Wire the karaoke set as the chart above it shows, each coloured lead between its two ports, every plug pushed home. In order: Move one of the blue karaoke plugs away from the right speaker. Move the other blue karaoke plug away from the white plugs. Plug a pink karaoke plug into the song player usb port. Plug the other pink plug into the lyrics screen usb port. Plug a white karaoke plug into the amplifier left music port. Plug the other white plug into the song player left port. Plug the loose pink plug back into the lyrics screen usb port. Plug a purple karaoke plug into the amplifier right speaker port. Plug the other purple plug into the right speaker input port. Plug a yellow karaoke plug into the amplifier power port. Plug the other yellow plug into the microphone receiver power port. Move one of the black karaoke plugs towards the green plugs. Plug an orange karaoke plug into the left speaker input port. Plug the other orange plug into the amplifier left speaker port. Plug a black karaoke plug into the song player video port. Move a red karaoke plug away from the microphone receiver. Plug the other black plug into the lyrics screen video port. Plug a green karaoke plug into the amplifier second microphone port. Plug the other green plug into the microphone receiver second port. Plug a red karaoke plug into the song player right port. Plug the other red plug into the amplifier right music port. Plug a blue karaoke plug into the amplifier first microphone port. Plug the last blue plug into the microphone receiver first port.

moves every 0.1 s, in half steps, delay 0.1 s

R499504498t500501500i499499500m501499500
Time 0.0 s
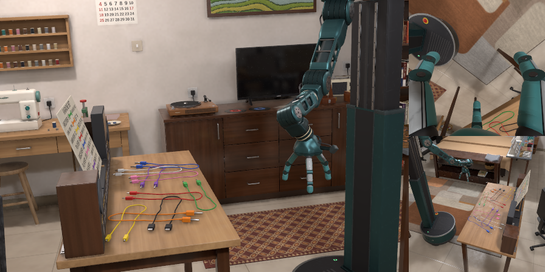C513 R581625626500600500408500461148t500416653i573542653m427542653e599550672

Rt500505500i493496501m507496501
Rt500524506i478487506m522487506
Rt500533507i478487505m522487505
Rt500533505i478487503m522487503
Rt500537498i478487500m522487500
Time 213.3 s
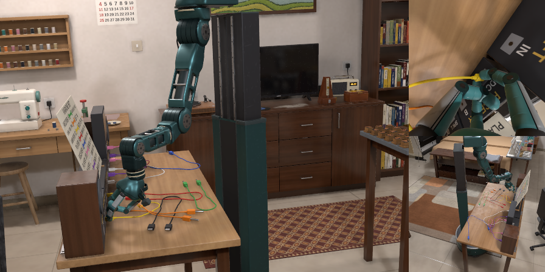C513 R418641603441579487423439482020t500529605i512507649m490506648e470577659

R506506495
R506506495
R505504496
R505504496
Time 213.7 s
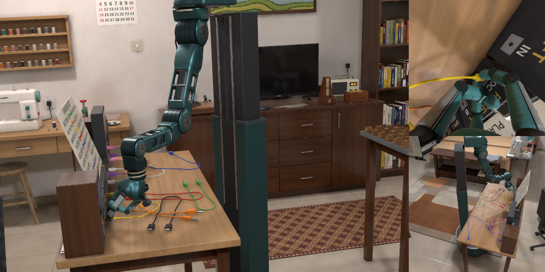C513 R418641603440579488423439483020t500529605i513507649m490506649e471578660

hold
hold
Ri499499497m500500497
Rt500500499i509505498m491505498
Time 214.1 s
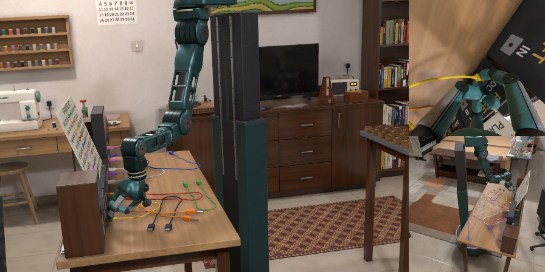C513 R418641603440579488423439483020t500529605i513507649m490506649e471579661

hold
Ri509505498m491505498
R498504501t500500501i511507502m487508502
Rt500500502i507504504m492505504
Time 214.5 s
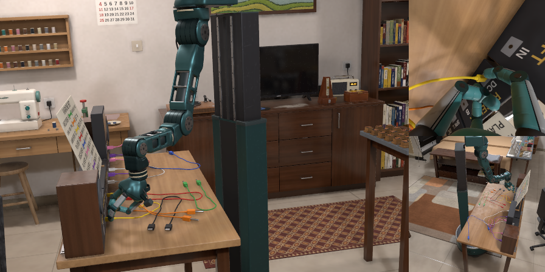C513 R419641603440579487423439482034t500529604i521512646m481511646e472579662

R497504500t500500502i503501504m496502504
Ri499500504m500500504
Rt500500501
hold
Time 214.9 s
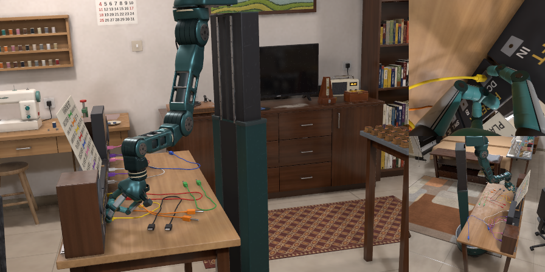C513 R419641603440579487423439483043t500529606i526515652m474515651e472579663

hold
hold
R510480500
R521460502500496500500
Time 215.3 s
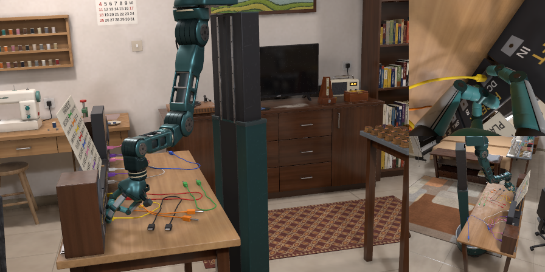C513 R419641603440579488423439483042t500529607i526515653m474515652e472580664

R534462502500480500500
R538476502502462499500
R540490500502452499500
R538500502502446499500
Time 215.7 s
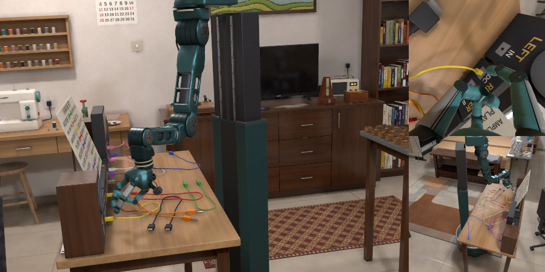C513 R426633603444580477427439468042t500529607i526515653m474515652e476582668

R538504502502446499500
R537504500502446499500
R536506498502446499500
R536506498502446499500
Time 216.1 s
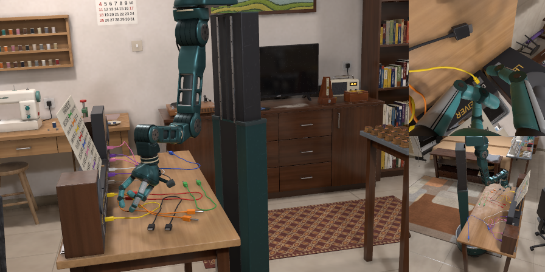C513 R435633604458580457444440442042t500529607i526515653m474515652e480584675

R535508497502444499500
R536514496503444498500
R537522493503446498500
R536530491504448499500
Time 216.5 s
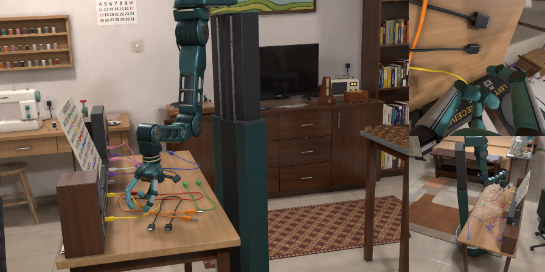C513 R443634604479581445471441424042t500529607i526515653m474515652e481584678

R531538488503454500500
R524540485503464500500
R512528486503480500500
R503516488
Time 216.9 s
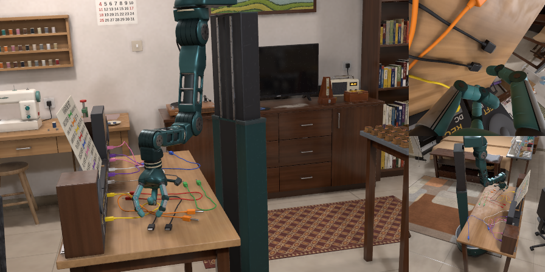C513 R450640604496582443495442418042t500529607i526515653m474515652e481584676

R499510488502500499500
R498510487
hold
hold
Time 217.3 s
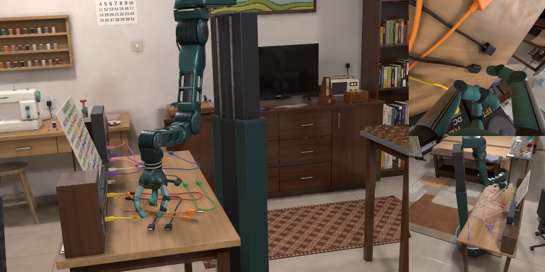C513 R450640604497582443496443418042t500529607i526515653m474515652e480584674

hold
hold
hold
hold
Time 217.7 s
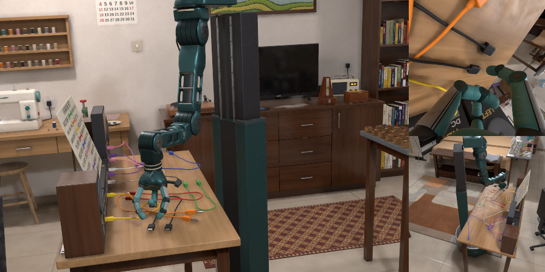C513 R450641602497582443496443418042t500529607i526515653m474515652e480584674

hold
hold
hold
hold
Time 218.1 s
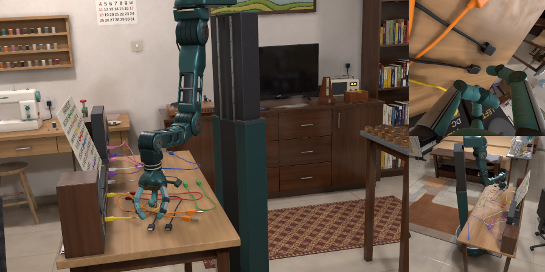C513 R450641603497582443496443418042t500529607i526515653m474515652e480584675

hold
hold
hold
hold
hold
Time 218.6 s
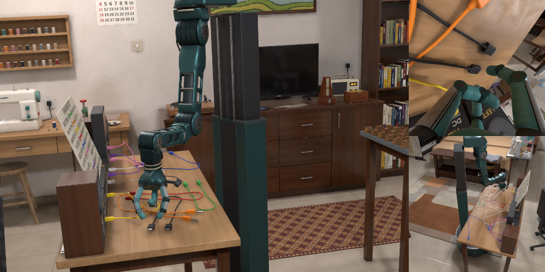C513 R450641603497582443496443418042t500529607i526515653m474515652e480584675

hold
hold
hold
hold
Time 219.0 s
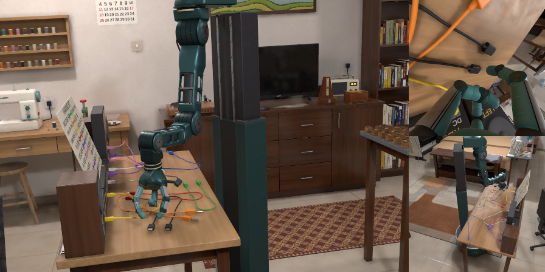C513 R450641603497582443496443418042t500529607i526515653m474515652e480584675

hold
hold
hold
hold
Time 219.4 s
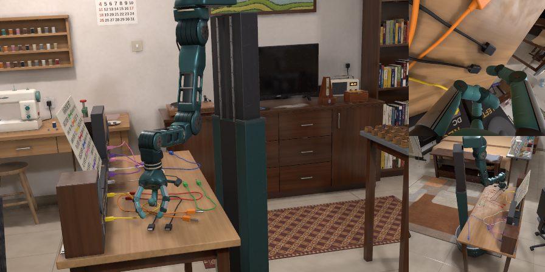C513 R450640603497582443496443418042t500529607i526515653m474515652e480584674

hold
hold
hold
hold
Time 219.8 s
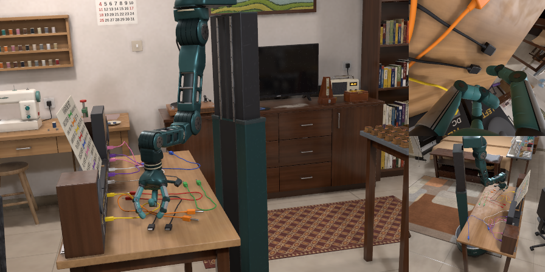C513 R450641603497582443496443418042t500529607i526515653m474515652e480584673

hold
hold
hold
hold
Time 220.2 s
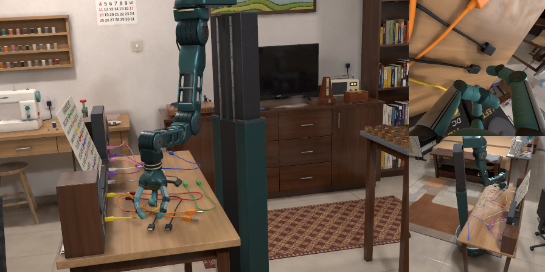C513 R450641603497582443496443418042t500529607i526515653m474515652e480584674

hold
hold
hold
hold
hold
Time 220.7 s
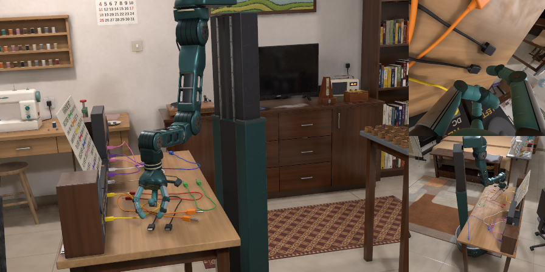C513 R450641603497582443496443418042t500529607i526515653m474515652e480584674

R496526491500502500500
R494544492500504500500
R494548492500504500500
R494538492
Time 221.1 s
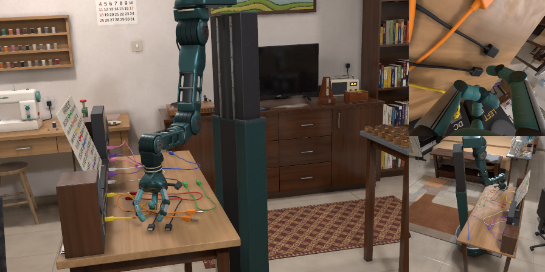C513 R450644603496582443495443418042t500529607i526515653m474515652e480583673

R497526492
hold
hold
hold
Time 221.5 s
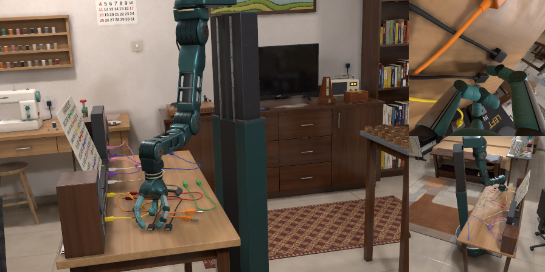C513 R450648603495582443494443418042t500529607i526515653m474515652e479583673

Ri491495500m509495500
Ri486492497m514492498
Ri481489491m519489491
Ri481489490m519489490
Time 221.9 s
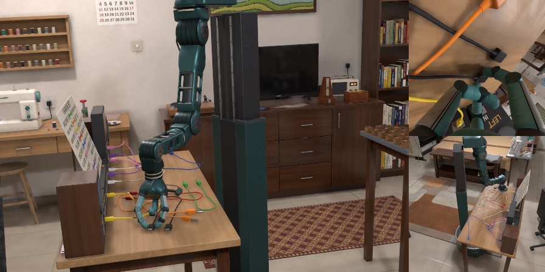C513 R450648603495582443494443418032t500529607i519511652m481511652e480583673

Ri482489489m518489489
Ri482489489m518490489
hold
hold
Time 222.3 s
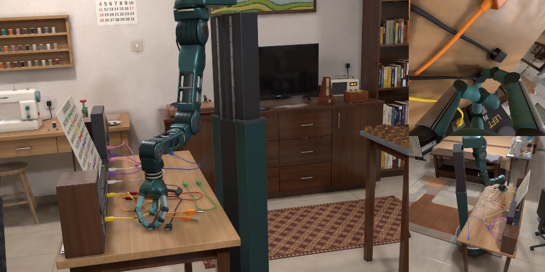C513 R450648603495582443494443418027t500529607i516509650m484509650e480583673

hold
hold
R496486495
R499464498499498498500
R511456512499484498500
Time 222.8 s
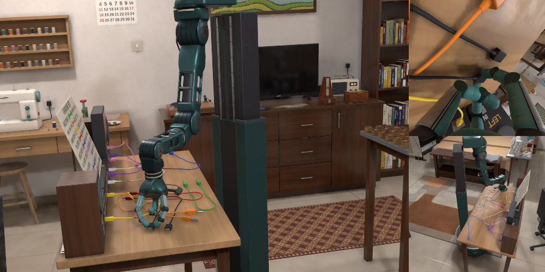C513 R450648603495582443494443418027t500529607i516509650m484509650e480583673

R525460527500468500500
R534468540500456500500
R539478546500450500500
R540488548499448498500
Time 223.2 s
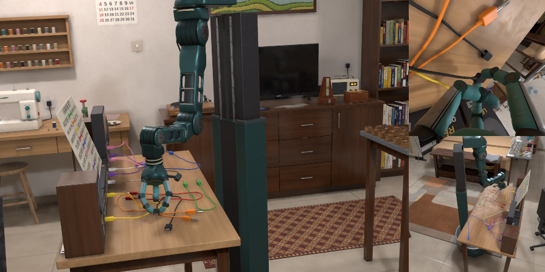C513 R455637608507582443510442419027t500529607i516509650m484509650e482585679

R540492548499450498500
R542496546499450498500
R540500545500448500500
R539506543500448500500
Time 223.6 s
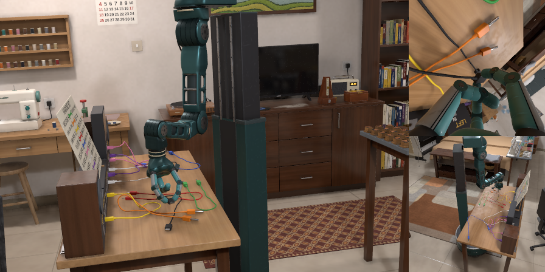C513 R464633620528581448539441429027t500529607i516509650m484509650e486586687

R541510542499448498500
R542514541499448498500
R542520544500448497500
R540526545500450497500
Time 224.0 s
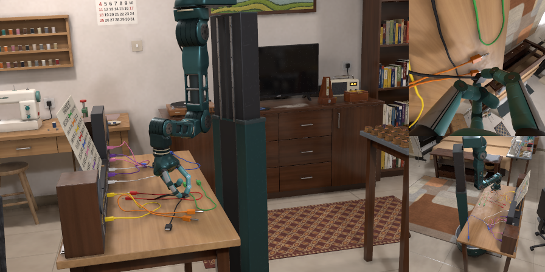C513 R474634630546580462562441449027t500529607i516509650m484509650e490586694

R542530546499450498500
R543536545500450500500
R541538542500450500500
R533536535500458497500
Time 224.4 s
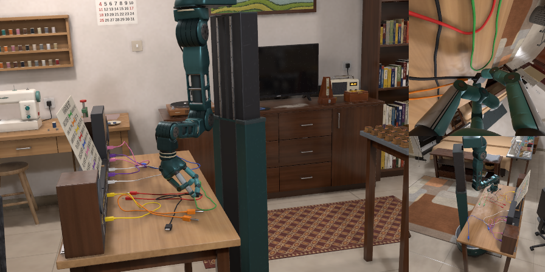C513 R484639641557580481576440475027t500529607i516509650m484509650e492585700

R526530525500470497500
R514520512500484500500
R504510502500494500500
hold
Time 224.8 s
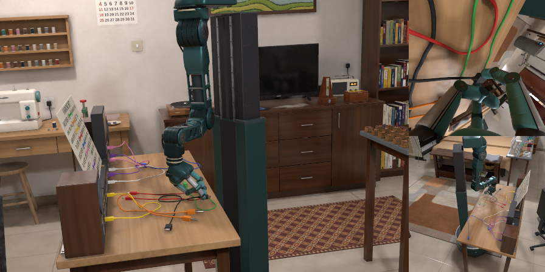C513 R489644648560580495580440494027t500529607i516509650m484509650e493585703

hold
R499516496
R498524497
R499528498
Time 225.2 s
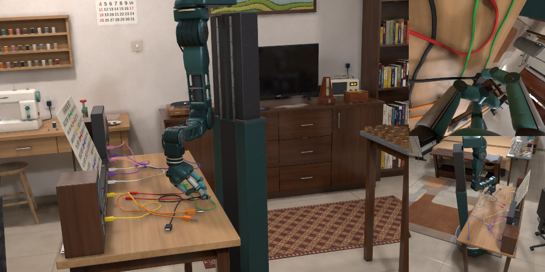C513 R489644648560580495580440494027t500529607i516509650m484509650e493585703

R500526497
R500518497
hold
hold
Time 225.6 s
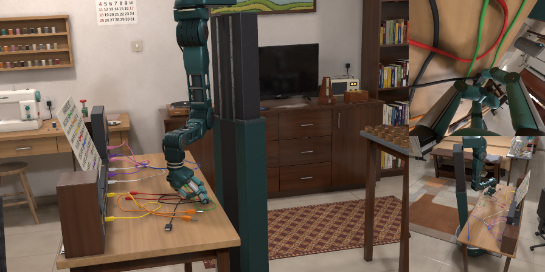C513 R490648648560580495579439494027t500529607i516509650m484509650e493585703

hold
Ri500500498m499500498
Ri509505498m491505498
hold
Ri509505497m491505497
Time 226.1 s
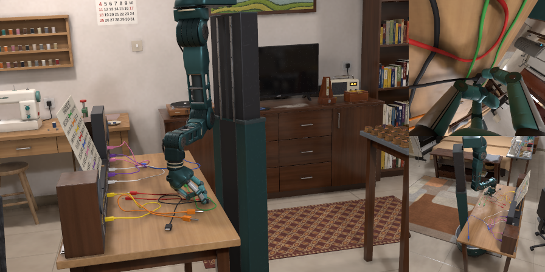C513 R489648648560580495579440494030t500529607i518510649m482510649e493585703

R499508496i507504502m493504502
Ri503502504m497502504
Ri500500504m501499504
Ri498499502m502499503
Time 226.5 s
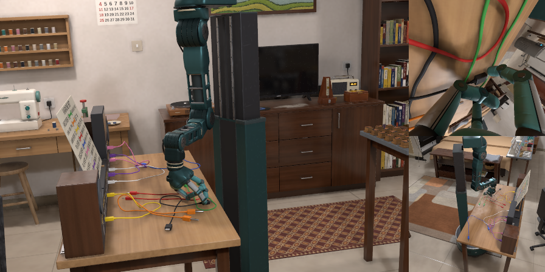C513 R489648648560580495579440494045t500529607i528516650m472516650e493585703

Ri498499501
hold
hold
R498486497
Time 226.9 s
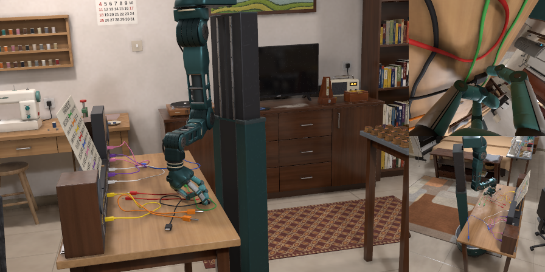C513 R489648648560580495579440494042t500529607i526515652m474515653e493585703

R498466497
R499460496
R500466497
R500482497
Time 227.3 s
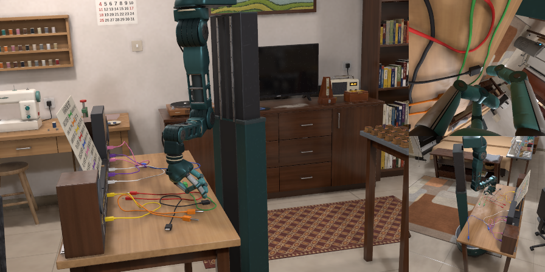C513 R489641648560580495580440494042t500529607i526515652m474515653e493585704

hold
hold
hold
Ri496498500m504498500
hold
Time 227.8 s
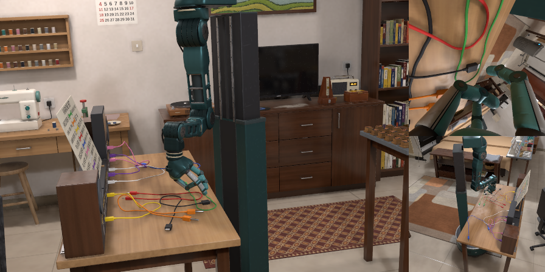C513 R489639648560580495580440494042t500529607i526515652m474515653e493585704

hold
hold
hold
hold
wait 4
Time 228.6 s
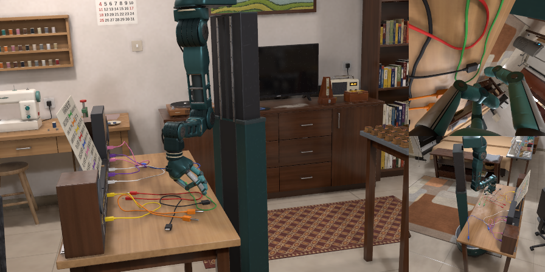C513 R489639648560580495579440494036t500529607i522513652m478513653e493585704

R499504496
Re527502540
Re527512540
Re527520540
Re527518540
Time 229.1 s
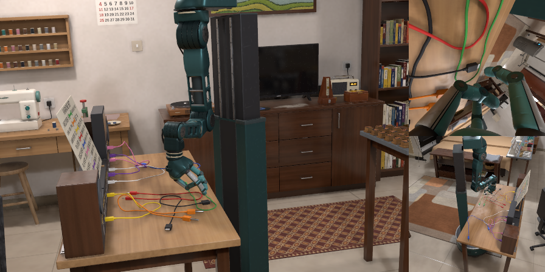C513 R489639648560580495580440494037t500529607i522513652m478513653e493587704

R499506496
Re527500540
hold
hold
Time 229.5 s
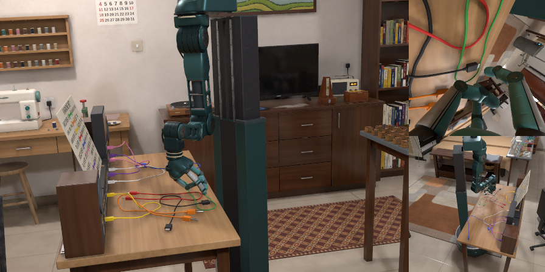C513 R489639648560580495580440494036t500529607i522513652m478513653e493591703

hold
hold
R490500480502504499500
R482494459500512497500
R471490434499518496500
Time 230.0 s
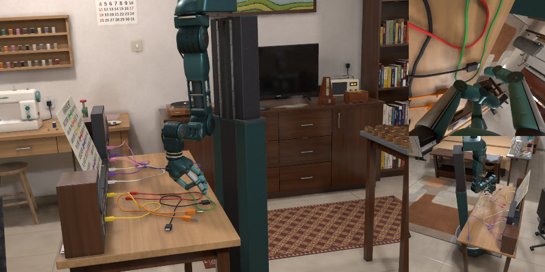C513 R489638647560580495579439493036t500529607i522513652m478513653e493591702

R464494420500524493500
R458504409500528493500
R457516405500528493500
R461526412499526496500
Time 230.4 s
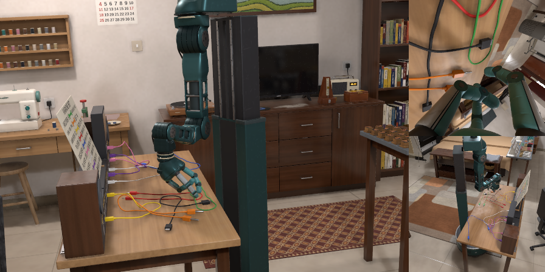C513 R482636632562577484574436481036t500529607i522513652m478513653e487592689

R465530422498524497500
R473526440498518497500
R481522457499512498500
R488516477
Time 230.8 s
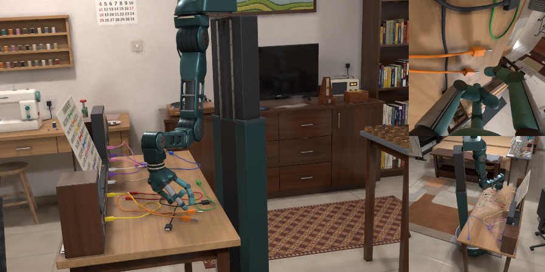C513 R475640616561574473568433470036t500529607i522513652m478513653e482591678

R495510489500502500500
hold
hold
R499518496500502500500
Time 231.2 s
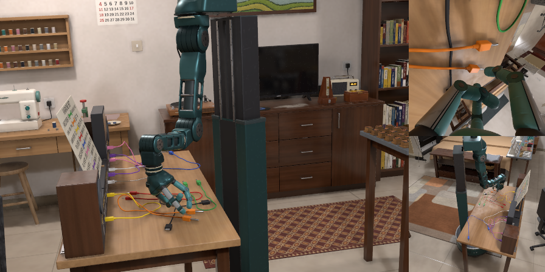C513 R474641614561574472567433468036t500529607i522513652m478513653e481590676

R499528496
R499524496
R498514494
hold
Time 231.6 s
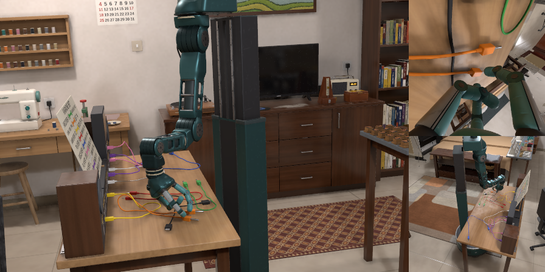C513 R475644614560574471567433468036t500529607i522513652m478513653e481591676

hold
R496516495498500501500
R496524495
R496528495
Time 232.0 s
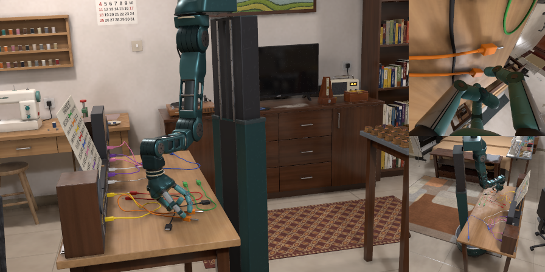C513 R474645613560574471567433468036t500529607i522513652m478513653e481591676

R497526492
R497518492
hold
R496508495
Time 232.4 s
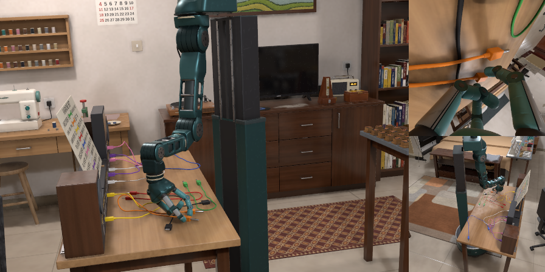C513 R474648613560574471567433468036t500529607i522513652m478513653e481590676

hold
Ri491495500m508495500
Ri483490492m517490493
Ri481489490m519489490
Ri482489489m518489489
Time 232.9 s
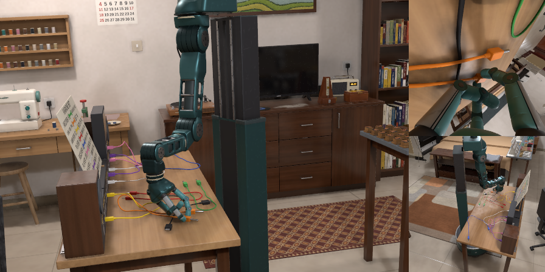C513 R474648613560574470567433468024t500529607i513508650m486508651e481591676

Ri482490488m518490488
hold
hold
Rt500500499
hold
